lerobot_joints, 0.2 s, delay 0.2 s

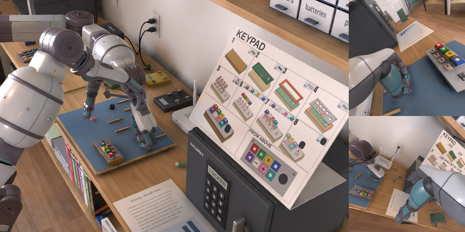R joints 12 78 68 122 88 -98 21, 498 -546 340, 0 0 -100, 100 0 0, 119, tips 21 -14 152, 30 130 154, 6 130 155. L joints 120 2 -92 86 81 -50 6, 649 -365 24, -1 0 -100, -18 98 0, 3, tips 24 -40 133, 27 -72 136, 8 -54 89. Torso joints 277. Camera 243 -1536 1018, 34 75 -57, 92 -40 1
{"right_j1.pos": 11.9, "right_j2.pos": 77.9, "right_j3.pos": 68.3, "right_j4.pos": 121.6, "right_j5.pos": 88.4, "right_j6.pos": -98.4, "right_j7.pos": 20.5, "right_grip.pos": 100, "right_thumb_x.pos": 21.3, "right_thumb_y.pos": -13.5, "right_thumb_z.pos": 151.9, "right_index_x.pos": 30.0, "right_index_y.pos": 129.6, "right_index_z.pos": 153.6, "right_middle_x.pos": 5.7, "right_middle_y.pos": 130.2, "right_middle_z.pos": 154.5, "left_j1.pos": 120.4, "left_j2.pos": 1.5, "left_j3.pos": -92.5, "left_j4.pos": 86.0, "left_j5.pos": 80.9, "left_j6.pos": -50.2, "left_j7.pos": 6.5, "left_grip.pos": 3, "left_thumb_x.pos": 24.2, "left_thumb_y.pos": -39.6, "left_thumb_z.pos": 133.0, "left_index_x.pos": 27.2, "left_index_y.pos": -72.3, "left_index_z.pos": 135.5, "left_middle_x.pos": 8.3, "left_middle_y.pos": -53.8, "left_middle_z.pos": 89.1, "t1.pos": 276.8}

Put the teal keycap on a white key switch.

{"right_j1.pos": 11.8, "right_j2.pos": 77.8, "right_j3.pos": 68.2, "right_j4.pos": 121.7, "right_j5.pos": 88.3, "right_j6.pos": -98.3, "right_j7.pos": 20.5, "right_grip.pos": 100, "right_thumb_x.pos": 21.2, "right_thumb_y.pos": -13.5, "right_thumb_z.pos": 151.9, "right_index_x.pos": 30.0, "right_index_y.pos": 129.5, "right_index_z.pos": 153.6, "right_middle_x.pos": 5.7, "right_middle_y.pos": 130.2, "right_middle_z.pos": 154.5, "left_j1.pos": 121.2, "left_j2.pos": 2.3, "left_j3.pos": -93.0, "left_j4.pos": 88.5, "left_j5.pos": 79.7, "left_j6.pos": -49.6, "left_j7.pos": 9.1, "left_grip.pos": 0, "left_thumb_x.pos": 25.1, "left_thumb_y.pos": -44.3, "left_thumb_z.pos": 131.4, "left_index_x.pos": 27.8, "left_index_y.pos": -68.7, "left_index_z.pos": 134.0, "left_middle_x.pos": 8.3, "left_middle_y.pos": -54.1, "left_middle_z.pos": 83.8, "t1.pos": 278.4}
